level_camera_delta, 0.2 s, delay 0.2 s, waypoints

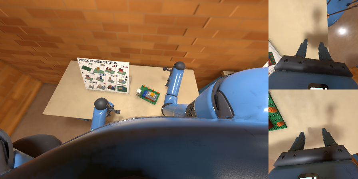R 322 730 427, 0 100 0, 48 0 88, 60. L -190 729 151, 0 100 0, -48 0 -88, 40. Base. Camera 1535, 0 90 43, 100 0 0

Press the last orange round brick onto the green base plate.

done
